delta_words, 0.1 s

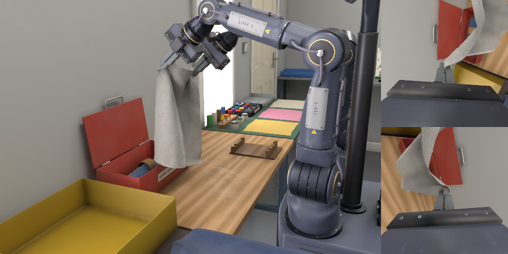R 7 161 1223, -70 67 23, -53 -71 46, 2. L -84 117 1083, -66 65 37, 58 76 -30, 2. Camera 560, -1 28 96, 100 4 0

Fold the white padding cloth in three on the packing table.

R left 10 up 18 away 6 tipaway 6 ccw 1 tipright 1 open 1 L left 9 down 2 near 10 ccw 1 tipleft 1 close 2
